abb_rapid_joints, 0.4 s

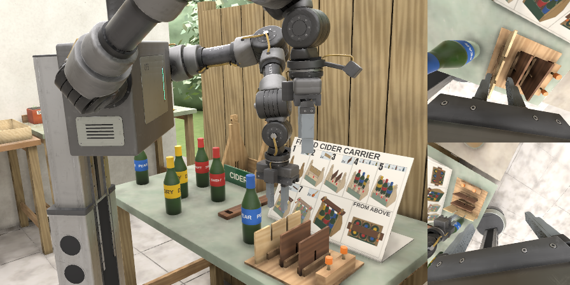R joints 128 33 -120 105 -75 29 157, 514 -271 409, 0 0 -100, 0 -100 0, 110. L joints 101 -6 -128 97 -50 7 70, 458 11 153, -1 0 -100, 85 -52 -1, 32. Torso joints 775. Camera 461 -1043 592, -16 96 -23, 99 15 -5
T_ROB_R: MoveAbsJ [128.2,32.6,-119.9,104.6,-74.8,28.6,157.4], vmax, fine, tool0;
T_ROB_R: g_MoveTo 110.0;
T_ROB_L: MoveAbsJ [100.9,-6.0,-127.7,97.1,-50.4,6.8,69.9], vmax, fine, tool0;
T_ROB_L: g_MoveTo 32.3;
Set_torso [774.7];

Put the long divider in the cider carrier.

T_ROB_R: MoveAbsJ [128.0,32.7,-119.9,104.7,-74.7,28.4,157.5], vmax, fine, tool0;
T_ROB_L: MoveAbsJ [97.0,-7.0,-125.6,94.9,-53.3,4.4,62.0], vmax, fine, tool0;
Set_torso [777.1];
